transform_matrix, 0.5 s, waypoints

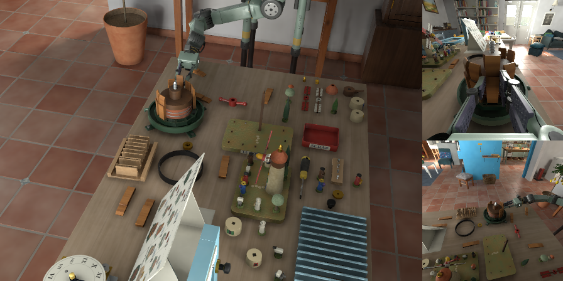R 838 -290 130, 97 1 -26, 1 -100 -1, 27. Base. Camera 2412 197 1251, -73 -16 -66, -24 97 2
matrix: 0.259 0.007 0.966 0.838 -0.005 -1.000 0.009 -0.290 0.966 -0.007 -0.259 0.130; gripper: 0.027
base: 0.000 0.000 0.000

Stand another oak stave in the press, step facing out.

matrix: 0.258 0.007 0.966 0.838 -0.004 -1.000 0.009 -0.290 0.966 -0.006 -0.258 0.110; gripper: 0.017
